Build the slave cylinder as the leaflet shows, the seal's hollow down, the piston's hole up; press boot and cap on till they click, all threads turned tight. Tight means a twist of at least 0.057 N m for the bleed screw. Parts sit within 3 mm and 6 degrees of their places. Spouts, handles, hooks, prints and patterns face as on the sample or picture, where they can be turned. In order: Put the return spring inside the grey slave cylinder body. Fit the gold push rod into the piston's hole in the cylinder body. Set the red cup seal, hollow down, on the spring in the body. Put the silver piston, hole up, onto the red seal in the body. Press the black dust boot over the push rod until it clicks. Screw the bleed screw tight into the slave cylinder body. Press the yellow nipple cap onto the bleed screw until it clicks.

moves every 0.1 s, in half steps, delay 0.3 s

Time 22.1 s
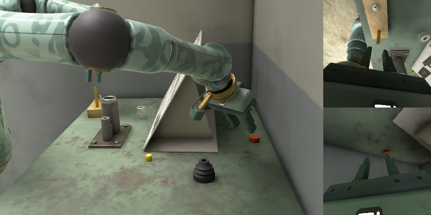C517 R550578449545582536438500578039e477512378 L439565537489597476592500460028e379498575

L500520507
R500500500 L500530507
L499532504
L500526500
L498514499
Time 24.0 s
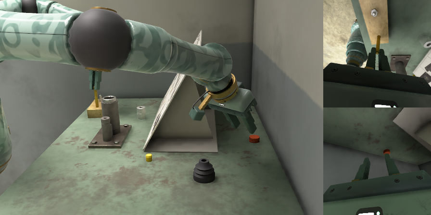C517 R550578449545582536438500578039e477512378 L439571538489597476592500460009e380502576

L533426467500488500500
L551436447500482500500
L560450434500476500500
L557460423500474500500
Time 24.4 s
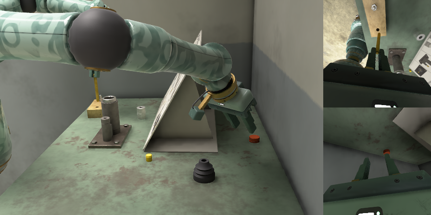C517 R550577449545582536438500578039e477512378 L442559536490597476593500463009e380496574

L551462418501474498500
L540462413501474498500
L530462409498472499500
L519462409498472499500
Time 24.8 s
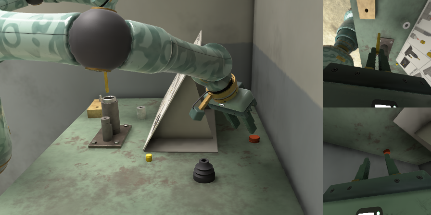C517 R550578449545582536438500578039e477512378 L453548522494597475598501479009e389488564

L509464409498474499500
L502470419501478498500
L499480434501482498500
L499492456500488500500
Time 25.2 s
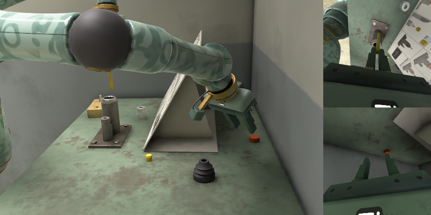C517 R550578449545582536438500578039e477512378 L459541503499597474600500499009e396482552

L498502474498494499500
L498504489498498499500
hold
hold
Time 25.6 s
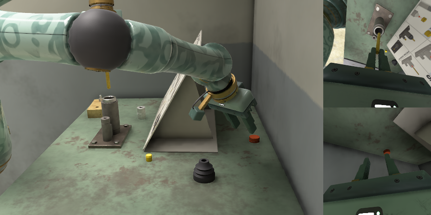C517 R550578448545582536438500578039e477512378 L460538490502597475599500511009e398476544

L496512502
L495526504
L496542502
L497554501
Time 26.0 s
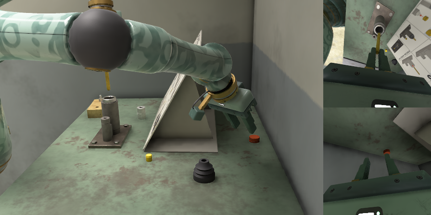C517 R550578449545582536438500578039e477512378 L459538489503597474599500511009e399477544

L498562499
L498562499
L498556499
L498548499
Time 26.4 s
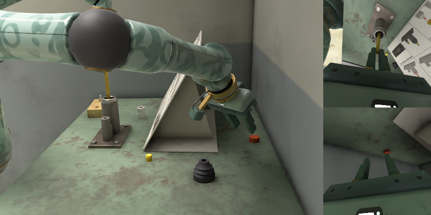C517 R550578449545582536438500578039e477512378 L459548490503597474599500511009e400480545

L499540502
L500532500
L500524500
L501514498
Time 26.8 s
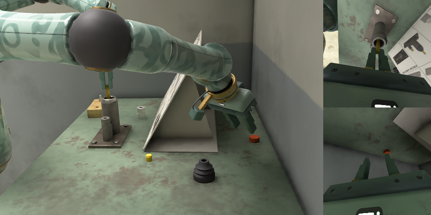C517 R550578449545582536438500578039e477512378 L459560490503597474599500511009e402487546

hold
L501500498
hold
hold
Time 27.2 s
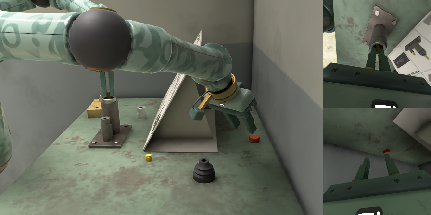C517 R550578449545582536438500578039e477512378 L459565490503597474599500511009e403490546

hold
L500498500
L503498499
hold
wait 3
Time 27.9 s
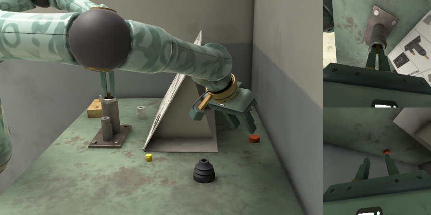C517 R550578449545582536438500578039e477512378 L460565490503597474599500511009e404491546

L497496501
L494492501
L494476501
L496456502
L497434501
L499418502
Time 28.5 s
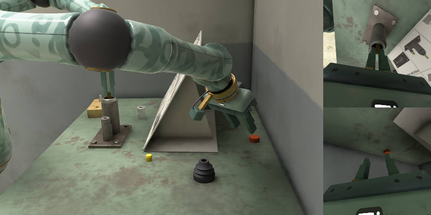C517 R550578449545582536438500578039e477512378 L460564490503597474599500511009e403490546

L500416500
L499424504
L497446522
L495468540
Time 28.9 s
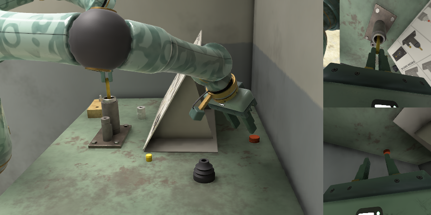C517 R550578449545582536438500578039e477512378 L459552490503597474599500511009e401483546

L495486533
hold
hold
hold
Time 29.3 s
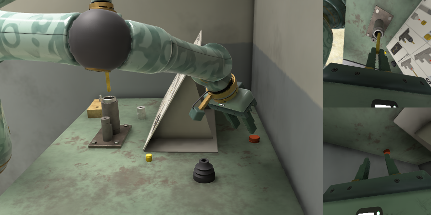C517 R550578448545582536438500578039e477512378 L459540494503597474599500511009e397478548

R501500503 L499488502
R504502508500498500503 L494478508
R508508513500496500500 L478470526
R512512518500496500500 L460472545500502500500
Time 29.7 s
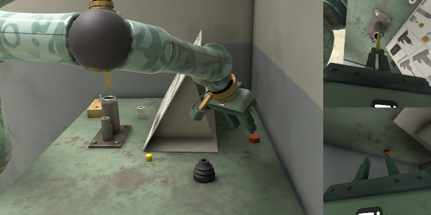C517 R550578448545582536438500578039e477512378 L459539496503597474599500511009e397478549

R517514528500494500500 L444482568500504500500e442480557
R520518535500492500500 L432498582
R525524541500494500500 L426504587501504503500
R527528545 L425506589501504503500
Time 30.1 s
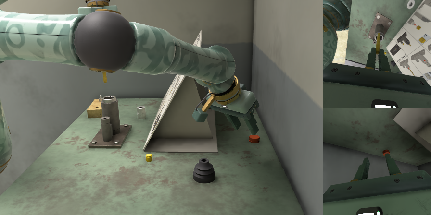C517 R552580451544582537436500577042e479513382 L455534501503597474599499511009e392475553

R526526544 L425506589501504503500
R522520539501504498500 L425506589501504503500
R516512530501508498500 L433506580
R512508525498508499500 L443508565500504500500
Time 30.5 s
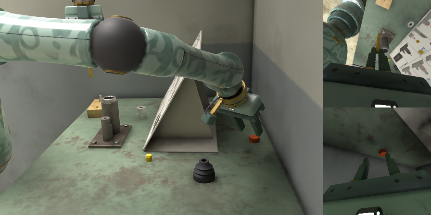C517 R557585459542582538433500574042e482516393 L440534518503597474600499508009e376474568

R508506517498506499500 L462512542
R505504511500504500500 L479514524
L492510509
hold
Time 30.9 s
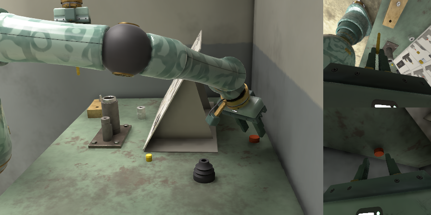C517 R561588467544582537436500577042e484520402 L426536535502596474600500506009e360477578

hold
hold
R502502504
R503506507
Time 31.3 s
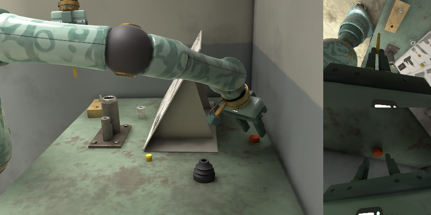C517 R561589468544582536438500578042e484520404 L424538538501597474600500505009e357479580

R503510509
R503512509
R501514506
R501512503
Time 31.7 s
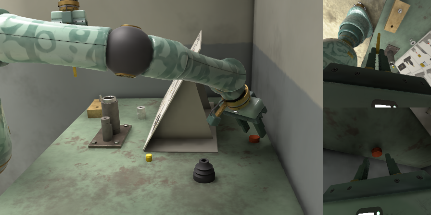C517 R562590469544582536437500578042e484521406 L424538538501597474600500505009e357479580

R501508498
R500504500
R498502499
hold
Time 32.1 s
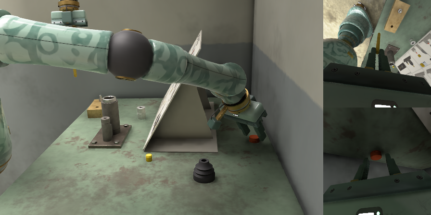C517 R562593470544582536438500578042e484523408 L424538538501597474600500505009e357479580

hold
R500498500500500500476
hold
hold
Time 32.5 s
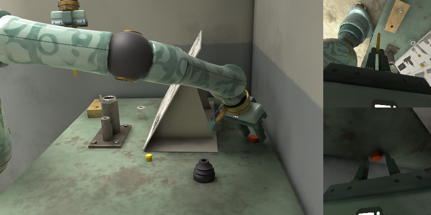C517 R562593470544582536438500578042e484523409 L424538538501597474600500505009e357479580

hold
hold
hold
R495492497500498500500
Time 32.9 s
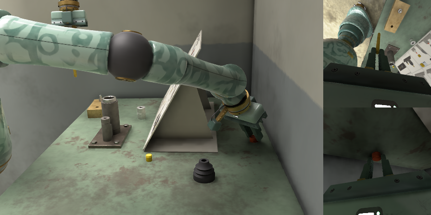C517 R562593470544582536438500578021e484523409 L424538538501597474600500505009e357479580

R489484488500494500500
R471480468500482500500
R451478452500470500500
R429472441502462501500 L498498499
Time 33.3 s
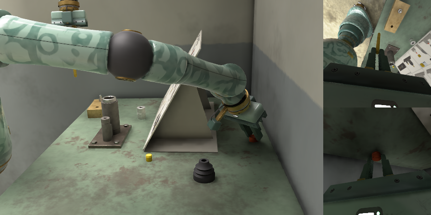C517 R562592470544582536437500577022e484523408 L424538538501597474600500505009e357479580

R412466440502462501500
R403462443502464501500
R398462447501466503500e454472401
R395462452501468503500e450474410
